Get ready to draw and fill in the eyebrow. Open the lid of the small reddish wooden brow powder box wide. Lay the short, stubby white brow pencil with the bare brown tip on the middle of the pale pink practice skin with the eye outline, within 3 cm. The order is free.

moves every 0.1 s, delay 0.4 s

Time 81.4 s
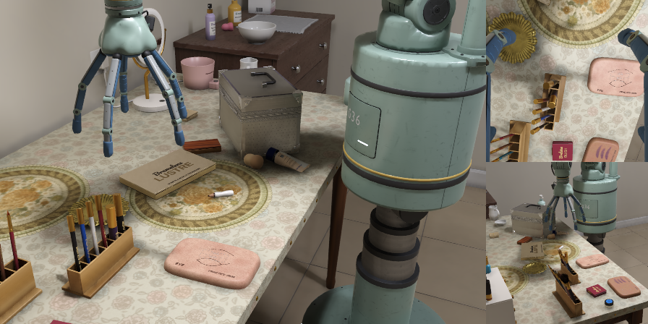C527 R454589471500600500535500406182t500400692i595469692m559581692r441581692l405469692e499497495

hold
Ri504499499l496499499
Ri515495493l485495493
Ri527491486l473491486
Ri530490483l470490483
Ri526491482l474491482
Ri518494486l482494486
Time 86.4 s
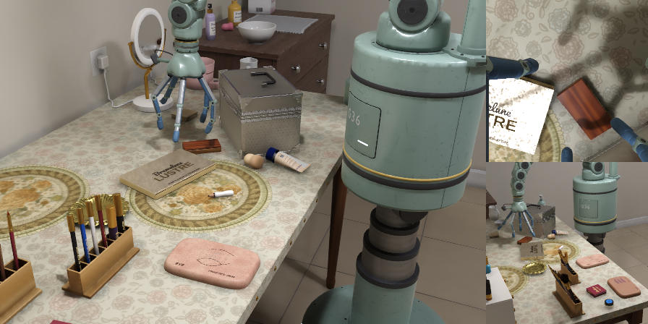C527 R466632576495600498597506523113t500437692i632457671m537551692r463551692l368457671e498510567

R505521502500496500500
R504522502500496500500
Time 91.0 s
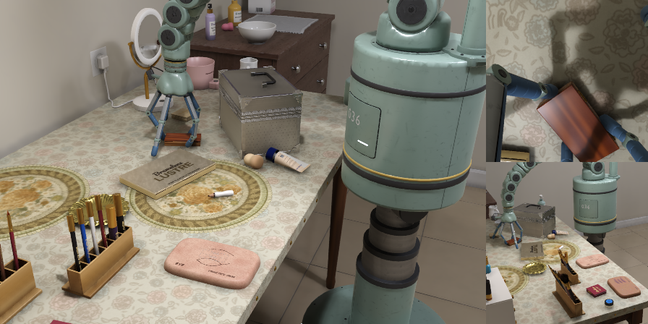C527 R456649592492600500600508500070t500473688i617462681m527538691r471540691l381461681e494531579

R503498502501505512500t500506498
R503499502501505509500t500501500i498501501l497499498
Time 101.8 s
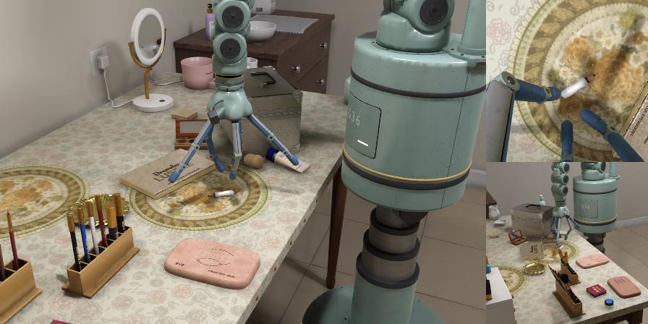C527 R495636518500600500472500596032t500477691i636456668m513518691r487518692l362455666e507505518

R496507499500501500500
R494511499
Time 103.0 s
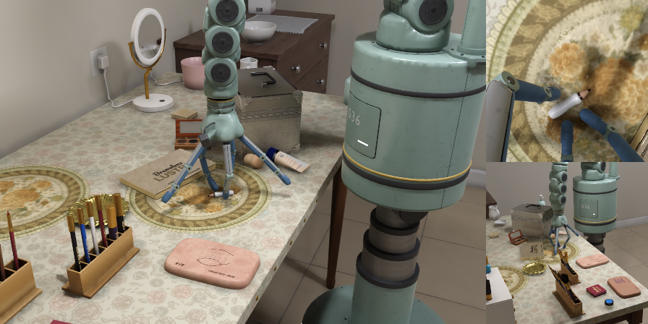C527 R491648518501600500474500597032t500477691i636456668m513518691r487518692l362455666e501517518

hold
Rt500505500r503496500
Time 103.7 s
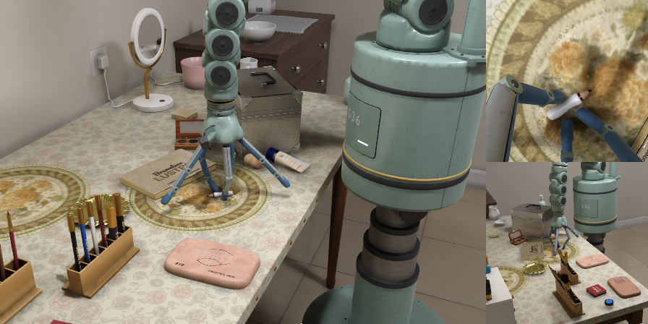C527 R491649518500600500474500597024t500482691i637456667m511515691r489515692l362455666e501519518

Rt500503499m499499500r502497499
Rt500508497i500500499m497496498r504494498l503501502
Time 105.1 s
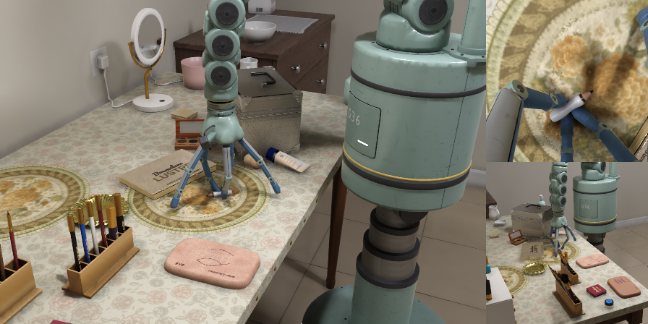C527 R491649518500600500474500597012t500488692i615463683m507510691r493510691l384462682e501519518

R500465483
R500468470
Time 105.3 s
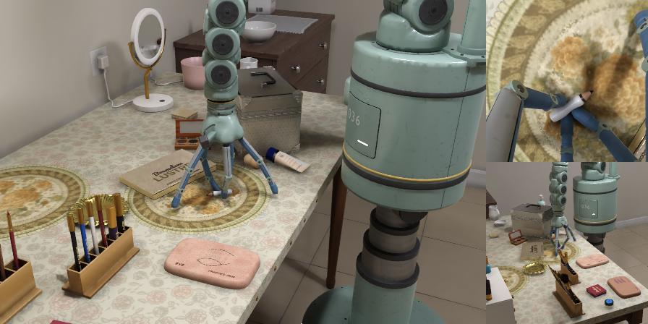C527 R491648517500600500474500597012t500488692i613463685m507510691r493510691l389464685e501518518

R498476455
R499487444
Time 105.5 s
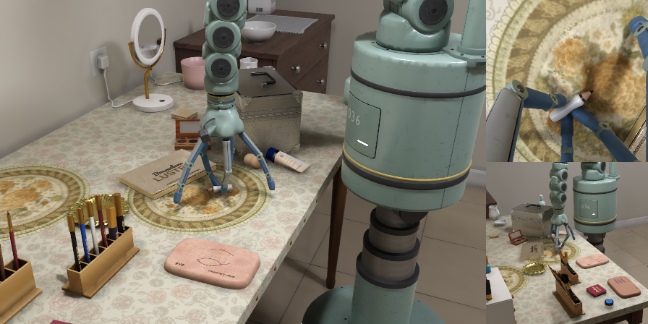C527 R491644517500600500474500597012t500488692i608465687m507510691r493510691l395466688e502513517

R498495439
R499500439
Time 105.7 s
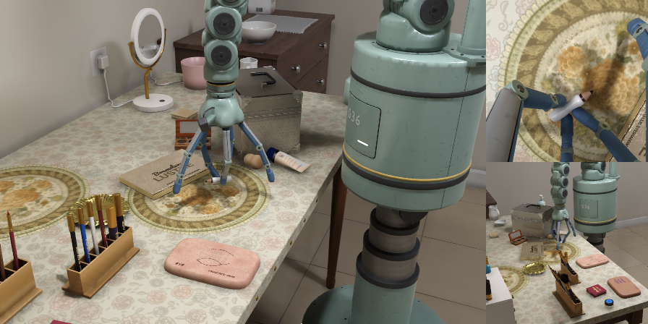C527 R491636513500600500474500597012t500488692i605466688m507510691r493510691l396466689e505507514

R498502439i498500501l501500500
R499503443
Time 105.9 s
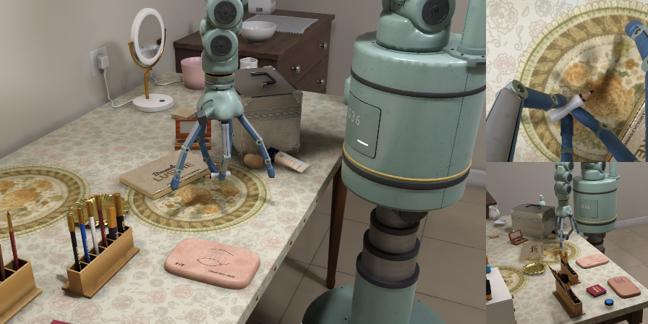C527 R491631507499600500475500597012t500488692i604466689m507510691r493510691l396466689e509502506

R498505448
R498509457
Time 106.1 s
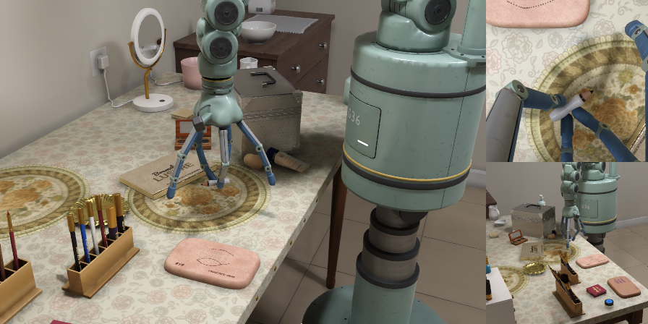C527 R490629491500600501475499597012t500488692i604466689m507510691r493510691l397466689e512503496

R498510466
R498509476
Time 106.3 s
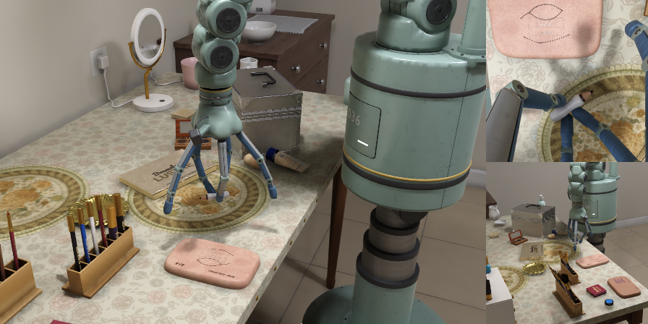C527 R490629478500600501474499597012t500488692i604466689m507510691r493510691l397467689e514505486

R498508484
R499505492
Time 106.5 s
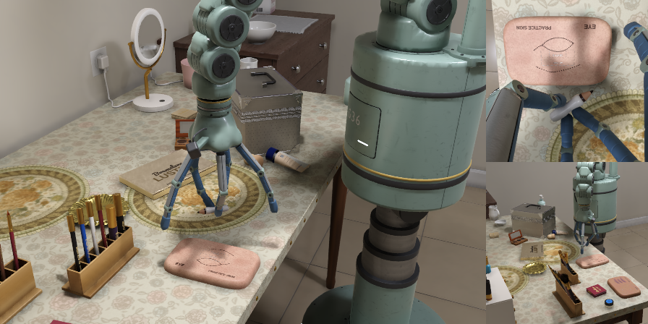C527 R490630467500600501474499597012t500488692i602467690m507510691r493510691l398467689e516508480

R500502497
hold
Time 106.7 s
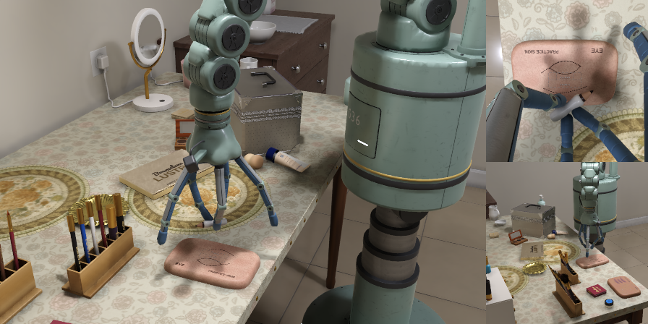C527 R489632459500600501474499597012t500488692i602467690m507510691r493510691l398467689e516512477

hold
R500506501
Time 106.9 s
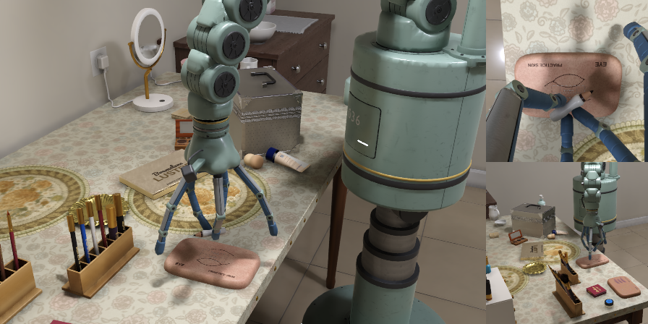C527 R489633456500600501474499597012t500488692i602467690m507510691r493510691l398467689e515515475

R500512501
R500517501
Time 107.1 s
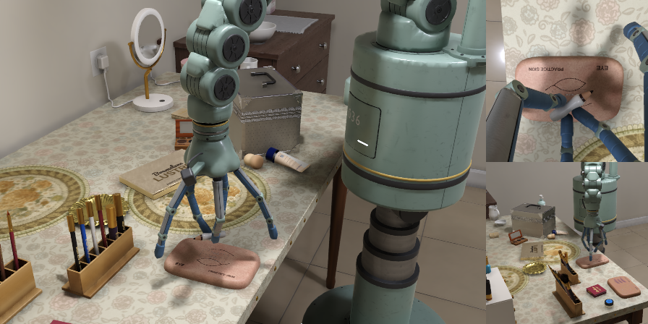C527 R489634455500600500475500597012t500488692i602467690m507510691r493510691l398467689e515515475

R500519501
R500518501
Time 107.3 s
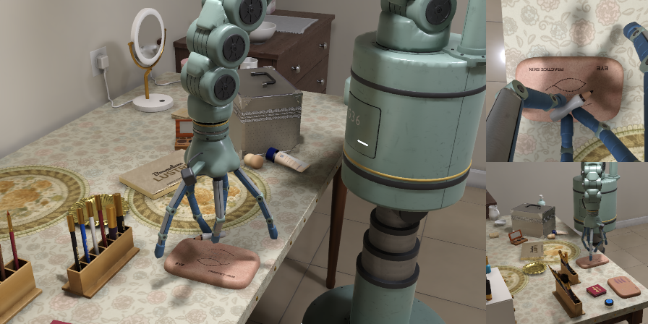C527 R489634455500600500474500597012t500488692i602467690m507510691r493510691l398467689e515515475

R499514500
R499509500
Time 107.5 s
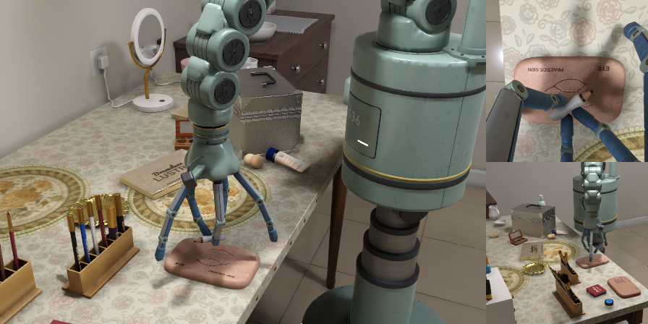C527 R489637455500600500475500597012t500488692i602467690m507510691r493510691l398467689e514517475

R500506500t500510496m496494497r505493497
Rt500503499m499498499r502498499
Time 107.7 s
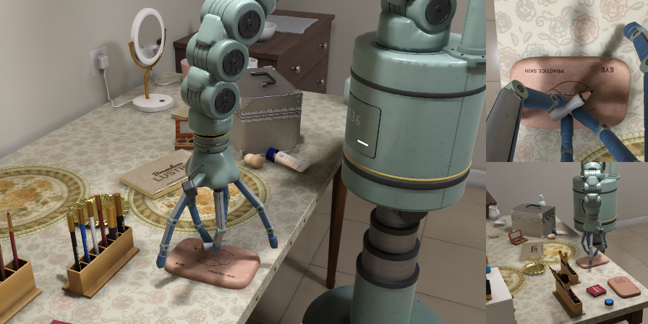C527 R489640455501600500474500597012t500488692i602467690m507510691r493510691l398467689e513521475

Rt500499500m500501500r500501500
Rt500499500m501501500r499501500
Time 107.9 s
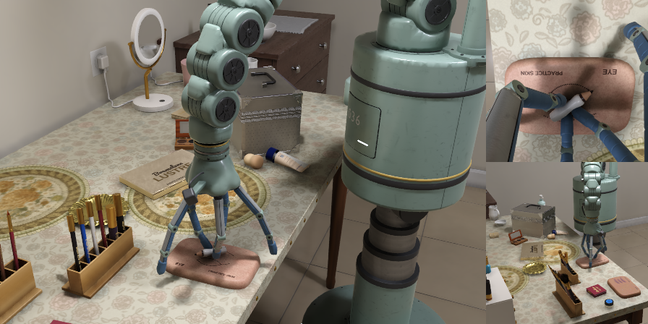C527 R489644455500600500474500597012t500488692i602467690m507510691r493510691l398467689e513523475

Rt500498500m501501500r499502500
Rt500497500m501502500r498502500
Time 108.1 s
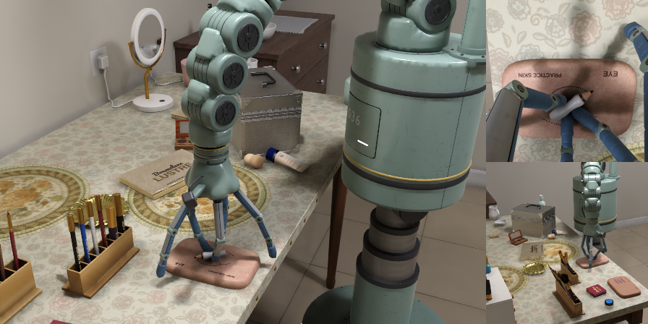C527 R489645455500600500475500597012t500488692i602467690m507510691r493510691l398467689e512524475

Rt500493500i507498497m503505500r496505500l493498497
R500501500t500491500i520494489m504505500r495507500l482494490
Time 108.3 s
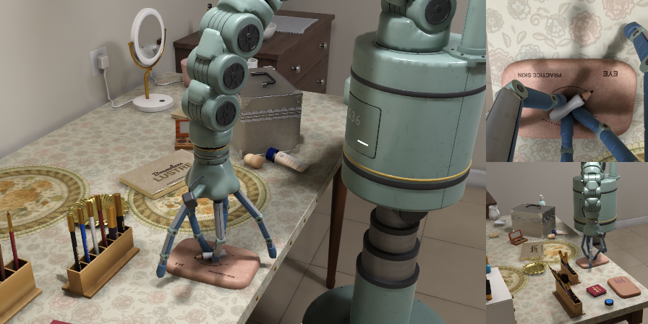C527 R489645455500600500475500597013t500488692i602467690m508511691r492510692l398467689e512524475

Rt500492500i527491483r495507500l480494489
Rt500494501i523492484m502503501l481494488
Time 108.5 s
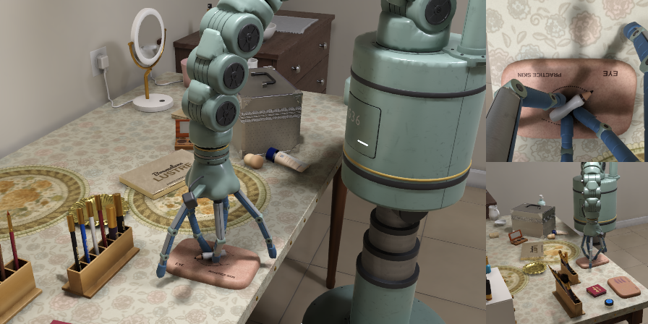C527 R489645455500600500475500597015t500487692i602467690m508512691r492511691l398467689e512524475

Ri516495487m502503501r498503501l484495489
Rt500499500i510497491m500501500r500501500l485495488
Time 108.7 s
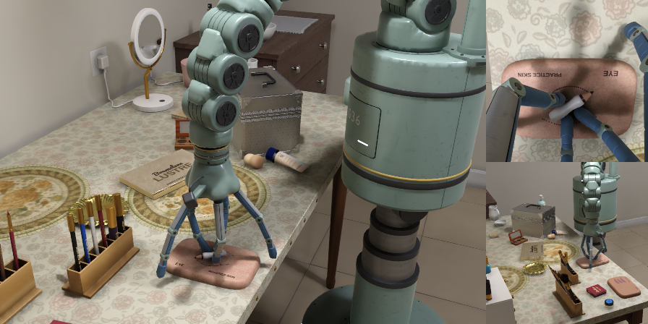C527 R489645455500600500475500597018t500485691i603466689m509513691r491512691l396466688e512524475

Rt500505498i503499497m498497499r503496499l493498494
Rt500510497i493502506m495493498r505493498l504501503
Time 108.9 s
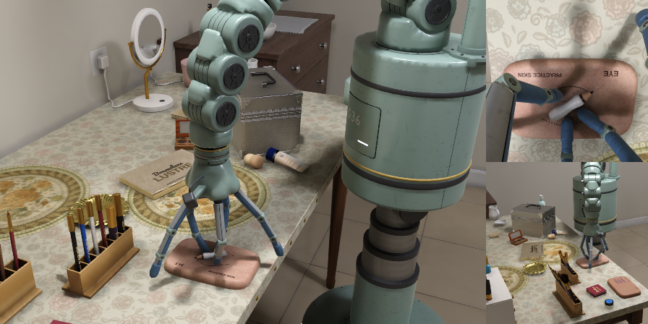C527 R489646455500600500474500597026t500480691i615463683m511515691r489516691l386463683e512524475

Rt500511496m494492497r506492497l509503507
R500499500t500506498i493502506m496495498
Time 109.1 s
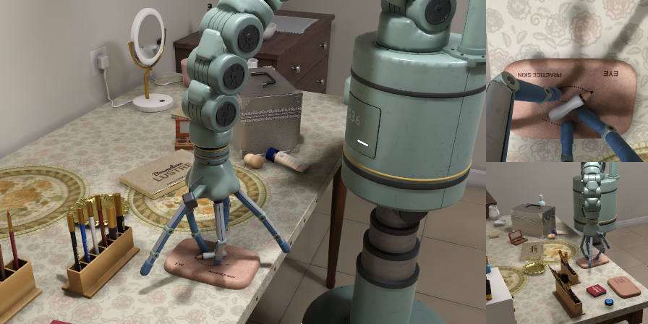C527 R489646455500600500474500597030t500478691i630458672m512516691r487518691l374459676e512524475

R500494500t500495500i499500500m503504500r497504500l501500501
R500488500t500480503i506498495m512516502r489516503l493498495
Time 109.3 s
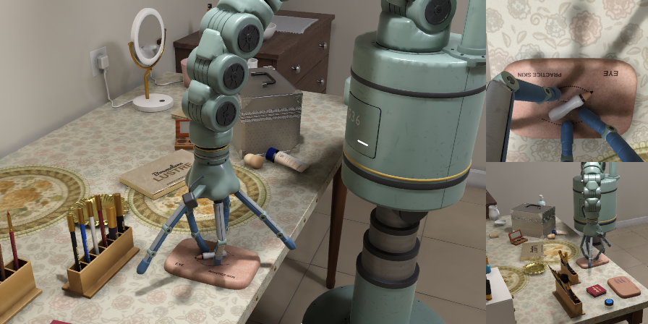C527 R489646455500600500474500597030t500478691i637456667m512516691r487518691l364456668e512524475

R501480501t500471503i510497492m517524502r483523503l490497492
R503472502t500476503m515520502r486519502l492498493
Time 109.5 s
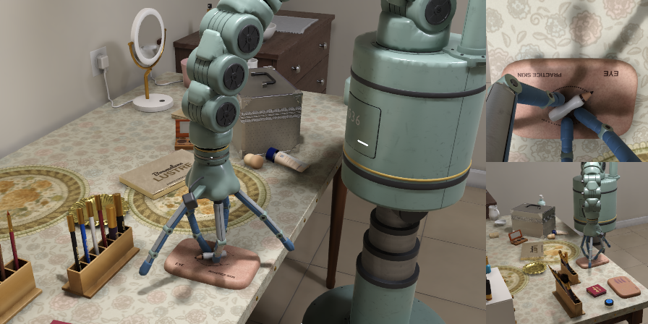C527 R489646455500600500474500597016t500486688i630458672m508511689r491513689l369458672e512525475

R506464504t500488501
R509460507
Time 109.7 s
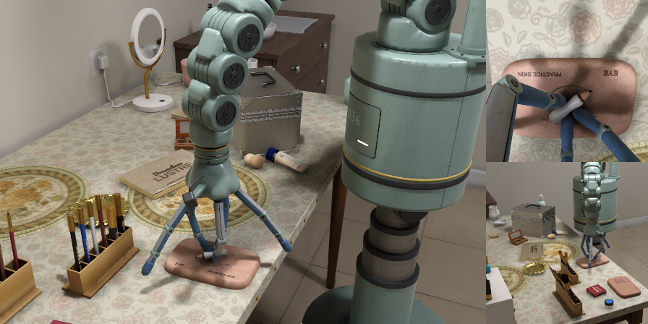C527 R489645455500600500474500597015t500486688i628458674m508511689r491512688l372458674e513524475

R509463507l497499497
R510470508
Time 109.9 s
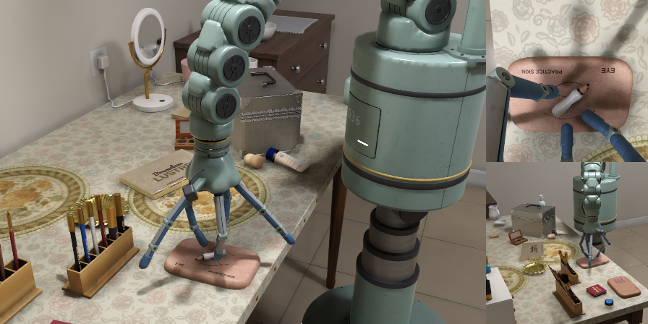C527 R489642456500600500474500597038t500474690i632457671m514520690r485521690l367457671e514520475

R507478506
R505486503
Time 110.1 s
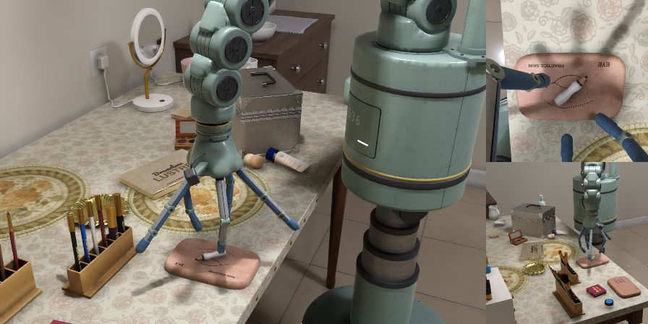C527 R490635456500600500475500597071t500458692i638455666m524533691r476534691l364456668e516513475

R503493502
hold
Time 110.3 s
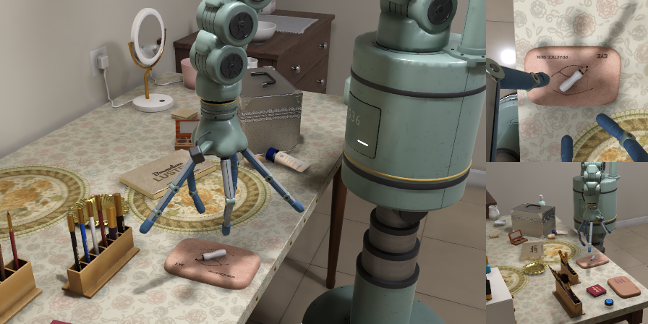C527 R492625458500600499474501597075t500456692i638455666m526535692r474535691l364456668e520505476

hold
hold
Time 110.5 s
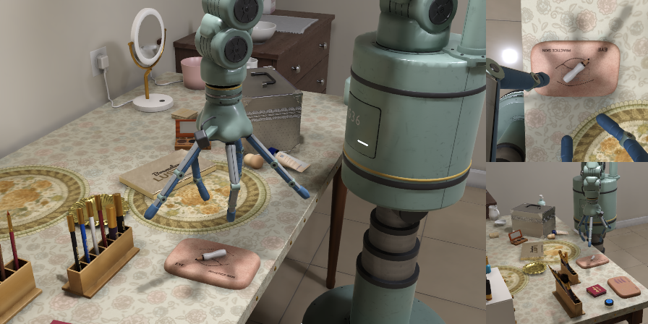C527 R494620459500600499474501597075t500456692i638455666m526535692r474535691l364456667e523500476

hold
hold
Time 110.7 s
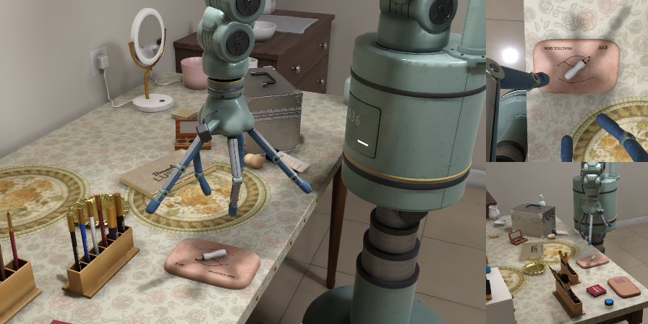C527 R495618460500600500474500597075t500456692i638455666m526535692r474535691l364456667e523499476

hold
hold
